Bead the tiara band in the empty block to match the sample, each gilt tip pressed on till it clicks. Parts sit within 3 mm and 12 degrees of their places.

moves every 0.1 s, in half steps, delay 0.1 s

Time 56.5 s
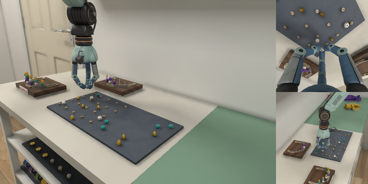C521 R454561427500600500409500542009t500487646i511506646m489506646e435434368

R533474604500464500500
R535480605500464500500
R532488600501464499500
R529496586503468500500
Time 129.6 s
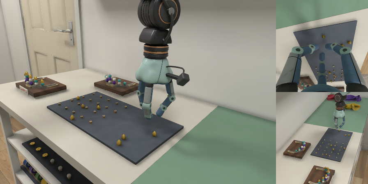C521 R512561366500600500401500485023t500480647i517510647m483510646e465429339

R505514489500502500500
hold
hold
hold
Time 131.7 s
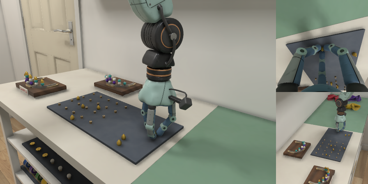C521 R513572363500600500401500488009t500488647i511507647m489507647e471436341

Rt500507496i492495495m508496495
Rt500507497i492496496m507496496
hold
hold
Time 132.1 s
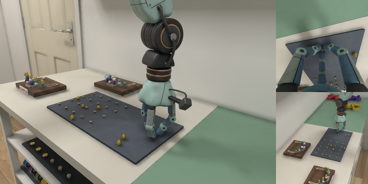C521 R513573363500600500401500488007t500489646i511506646m490506646e471436341

R500488500
R496472504
R488458524
R478452549
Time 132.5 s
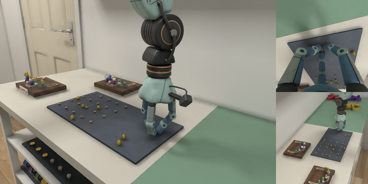C521 R513570363500600500401500488007t500489646i511506646m490506646e469434340

R465454577
R455462596
R450468607
R450472613
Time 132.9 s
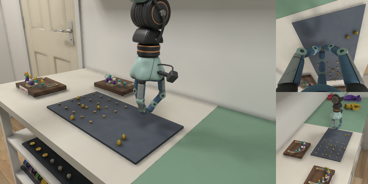C521 R506560378500600500401500488007t500489646i511507646m490506646e461430345

R449476614
R447480616
R447484613
R446486614
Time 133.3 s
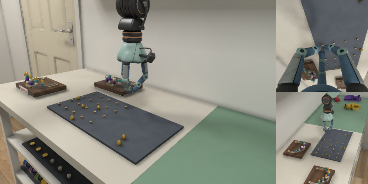C521 R494555403500600499401500488007t500489646i511507646m490506646e453432355

R450488613
R450492613
R449494614
R450496607
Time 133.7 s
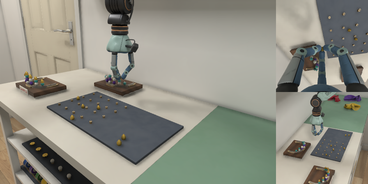C521 R483552429500600499401500488007t500489646i511507646m490506646e447439367

R457500594
R466504576
R476508554
R484510534
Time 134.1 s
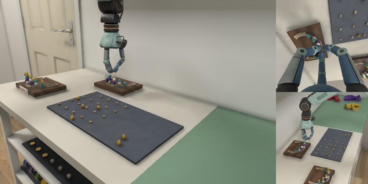C521 R473552449500600499401500488007t500489646i511507646m490506646e443450377

R492506517
Rt500505498i493495496m507498497
hold
hold
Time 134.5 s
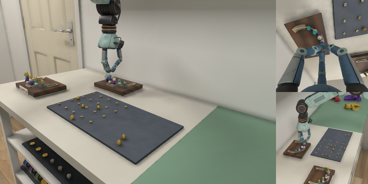C521 R471553454500600499401500488007t500489646i511506646m490506646e442455380

R501502501
R501504501
R501506501
R500506500
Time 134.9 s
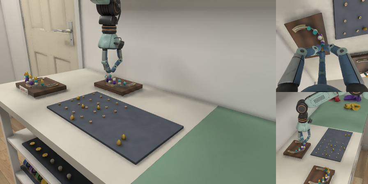C521 R471553454500600500401500488007t500489646i511506646m490506646e442455380

R500508500
R500508500
R501508499m506496497
hold
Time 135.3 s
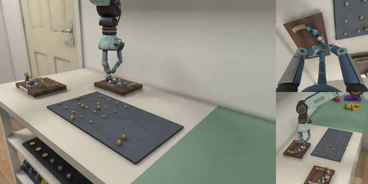C521 R471555454500600500401500488007t500489646i511506646m490506646e442456380

R500504500
hold
hold
R500506500t500510495i486493492m512493493
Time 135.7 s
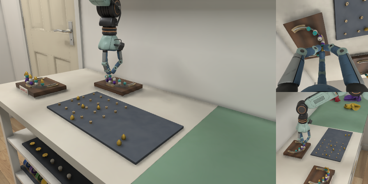C521 R471555454500600500401500488007t500489646i511506646m490506646e442456380

R500510500t500516491i479489486m519489487
R500514500t500518489i477487483m521488484
R499518499
R499520499m521489486
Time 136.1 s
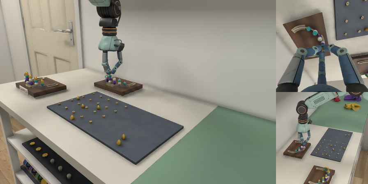C521 R471555454500600500401500488005t500490646i510506646m491505645e442456380

R500520500
R500520500m520490487
hold
R500512500
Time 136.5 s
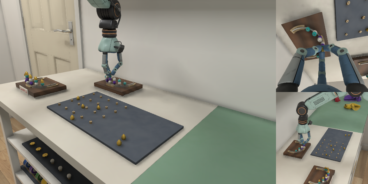C521 R471557454500600500401500488005t500491645i510506645m491505645e442457381

R500508500
R500506500
hold
hold
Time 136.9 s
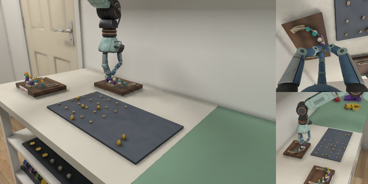C521 R471557454500600500401500488005t500491645i510506645m491505645e442457381

R500506500
R500504500t501513493i482490489m516492490
Rt500504498i494496497m506497497
Rt500499500i501500500m499500500
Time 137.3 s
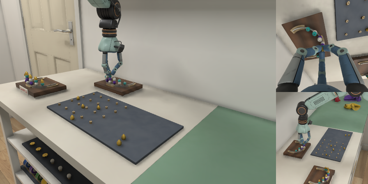C521 R471557454500600500401500488006t500490646i511507646m491505645e442457381

Rt500497500i502501500m497501500
Rt500496500i503502500m497502500
R500502500
hold
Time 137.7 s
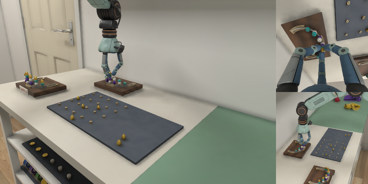C521 R471557454500600500401500488013t500486646i513508646m488507645e442457381

Rt500497500m498501500
R500498500m498501501
R500484500t500497501i501500501m498501501
R500470494500502500500t500497501i502501501m497502501
R498466473500508500500
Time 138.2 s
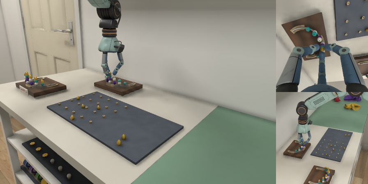C521 R471556454500600500401500488017t500483646i515509646m486508646e442456380

R496470446500514500500i502501500
R494484417500524500500
R492500395499530501500
R492512384499534501500
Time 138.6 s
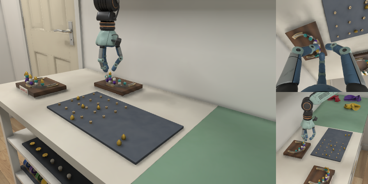C521 R471550443501600500400501499022t500481647i517510647m483510647e441443373

R492520384499534501500
R492526384499534501500
R492532393499530501500
R494538414499524501500
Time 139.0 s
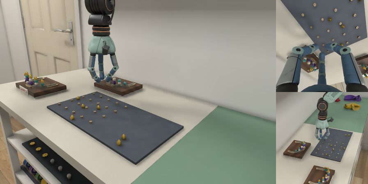C521 R469555415500600501404500527023t500481647i517510647m483510647e442428359

R494540434499518499500
R498536459499512499500
R500530480499506501500
R498518493
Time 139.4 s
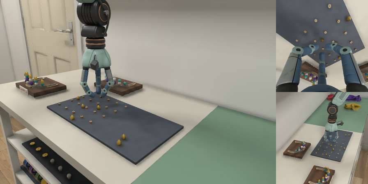C521 R468562403500600501408500538023t500481647i517510647m483510647e443428358

hold
R500500500
hold
R500502500
R500512500
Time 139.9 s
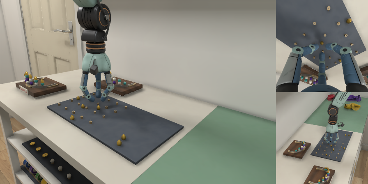C521 R468564402500600500408500539023t500481647i517510647m483510647e444429359

R500524497
R503528497
R501526499
R500522500
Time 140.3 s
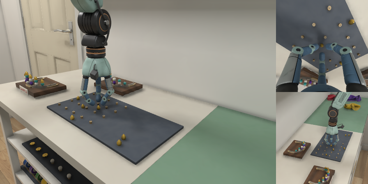C521 R468568401500600500408500539023t500481647i517510647m483510647e445431361

R500518500
R500512500
R500508500
hold
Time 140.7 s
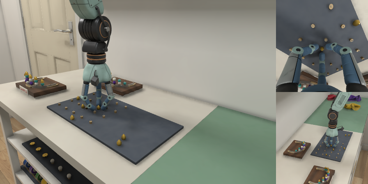C521 R468572401500600500408500539023t500481647i517510647m483510647e446434363

hold
Rt500505500i496498500m504497500
hold
Rt500505500i496497500m504497500
Rt500505500i496497500m505498500
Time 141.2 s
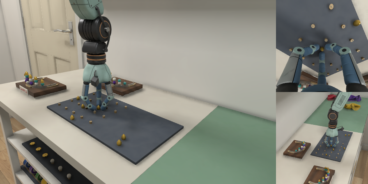C521 R468572401500600500408500539017t500484647i515509647m486508647e446434363

Rt500505500i496497500m505498500
Rt500505500i496498500m505498500
Rt500502499i498499499m502499499
Rt500504497i494497496m506496496
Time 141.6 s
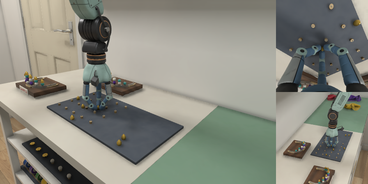C521 R468572401500600500408500539009t500488648i512506647m490506648e446434363

Rt500506496i492496495m508495495
hold
Rm507496496
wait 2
R500488500
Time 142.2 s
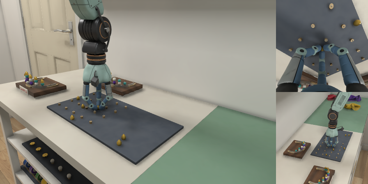C521 R468572401500600500408500539007t500489646i511506646m490505646e447434363

R500472503
R499456516500494500500
R499448533500488500500
R500446558500478500500
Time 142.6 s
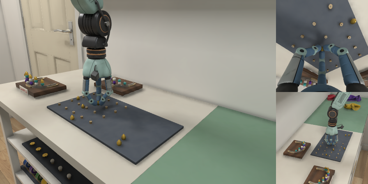C521 R468567403500600500407500537007t500489646i511506646m490505646e445431361

R499448582500470500500
R498456600500464500500
R499464610500460500500
R499472613500458500500
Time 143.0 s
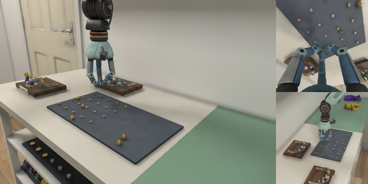C521 R468556420500600500401500517007t500489646i511506646m490505646e441431363

R499478613500458500500
R499484613501458499500
R501490603501462499500
R499504588503468500500
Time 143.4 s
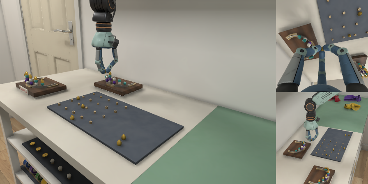C521 R467551444500600499401500485007t500489646i511506646m490505646e440444374

R500518564503478500500
R501526534501488499500
R500528511
R501518501
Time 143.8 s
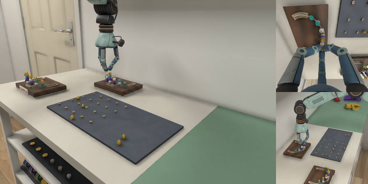C521 R467554458500600499405500467007t500489646i511506646m490505646e440458382

hold
hold
hold
hold
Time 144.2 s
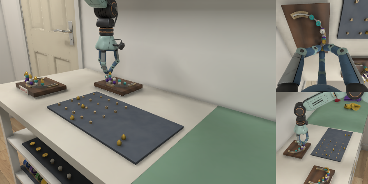C521 R468556459500600500405500467007t500489646i511506646m490505646e440459383

R500504500
R500506500
R500506500
R500506500
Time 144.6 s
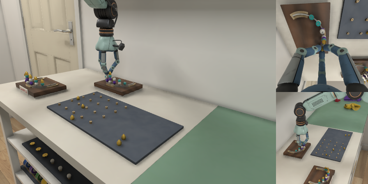C521 R468557459500600500405500467007t500489646i511506646m490505646e440460383

R500508500
R500508500
Ri493495496m507498496
hold
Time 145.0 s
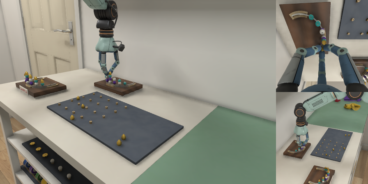C521 R467557459500600500405500467007t500489646i511506646m490505646e440460383

hold
R500506500t500509495i487492492m512494493
R500510500t500515491i479488486m520489487
R500514500t500517490i477487484m522488485
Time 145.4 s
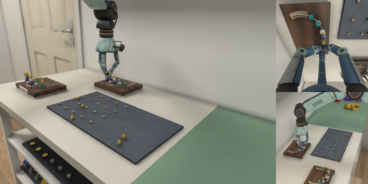C521 R468558459500600500405500467006t500490646i511506646m491505645e440460383

R499518499i476487484
R499520499
R499522499i476488484m520489486
R500520500
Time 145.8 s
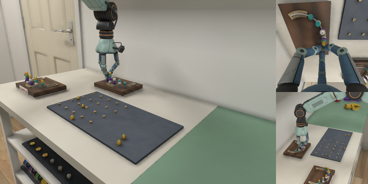C521 R467559459500600500405501467005t500490645i511505646m492505645e440461383

R500516500
R500514500
R500510500
R500508500
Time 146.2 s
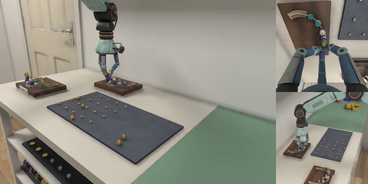C521 R467559459501600500405501467005t500490645i511506646m492505645e440461383

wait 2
R500506500
R500504500t501512493i481490488m516492490
Rt500504498i493497497m506497497
Rt500499500i501501500m499500500
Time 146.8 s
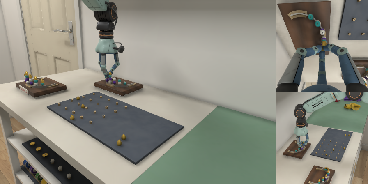C521 R467559459500600500405500467005t500490645i511505646m492505645e440461383

Rt500497500i503502500m497501500
Rt500496500i503502500m497502500
hold
Ri501500500m498502500
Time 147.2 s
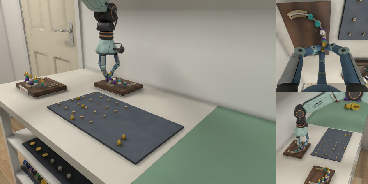C521 R467560459500600500405500467013t500486645i515507646m489506645e440461383

Rt500498500i500501500m497501500
R500496500t500497501i500501500m497501501
R500484500m497501501
R500468497t500497501i502501500m497502501
R503458486500504500500
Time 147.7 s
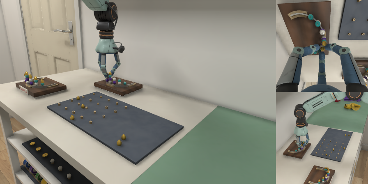C521 R468558459500600500405500467018t500483646i515508646m486508646e440461383

R508458469500508500500t500498500
R516470437500516500500
R522486408499524501500
R527496391499530501500
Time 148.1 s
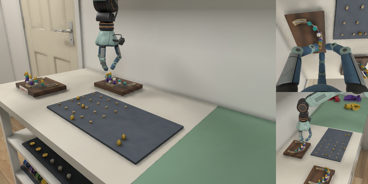C521 R469550451501600500403501474022t500481646i517509646m483510647e441449377

R529502383500532500500
R529504381500532500500
R529506383499530501500
R529508383499530501500
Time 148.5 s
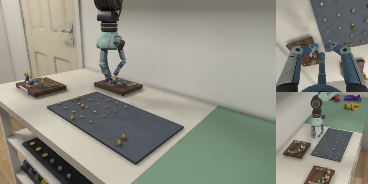C521 R476550426500600501400500497022t500481646i517509646m483510647e444434364

R529510383497532500500
R529512383497532500500
R529514383499530501500
R529516383500530500500
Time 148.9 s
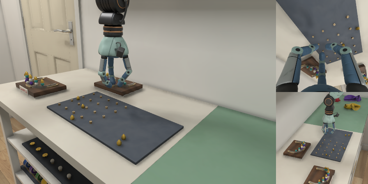C521 R482552400500600501402500521022t500481646i517509646m483510647e447425352

R529518383499532499500
R529522386497532500500
R528526393497528500500
R522528410499522499500
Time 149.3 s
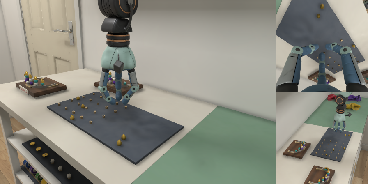C521 R488556375500600501410499544022t500481646i517509646m483510647e451421342

R518530429499520499500
R512530453497514500500
R507526473
R504514490500502500500
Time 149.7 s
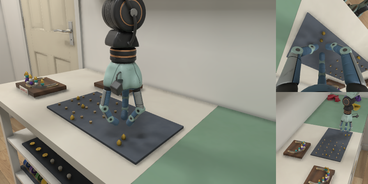C521 R492562359500600500418500557022t500481646i517509646m483510647e457422338

hold
R500500500
hold
R499502501
R499512501
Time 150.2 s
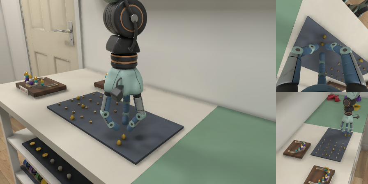C521 R492564358500600500418500557022t500481646i517509646m483510647e458423338

R499522501
R500526503
R500526503
R501522501
